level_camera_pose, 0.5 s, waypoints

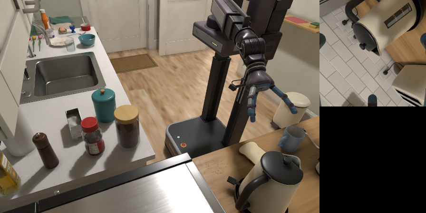R 367 465 539, 8 59 -81, 83 41 38, 142, tips 0 -82 146, 72 42 146, -73 41 147. Camera 744, 2 63 77, 100 -2 0
R592616385508559419583541538142t500500500i500500500m500500500

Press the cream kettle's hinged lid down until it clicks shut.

R592616386508559420583541538142t500500501m501500500
